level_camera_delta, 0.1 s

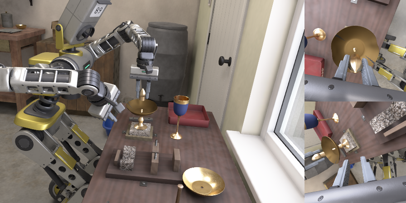R -94 382 814, 31 73 62, -33 69 -65, 26. L -8 369 996, 0 100 0, -100 0 3, 28. Base. Camera 550, 3 37 93, 100 -9 0

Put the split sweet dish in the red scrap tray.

R500500500 L484475528500506500472 B500500500
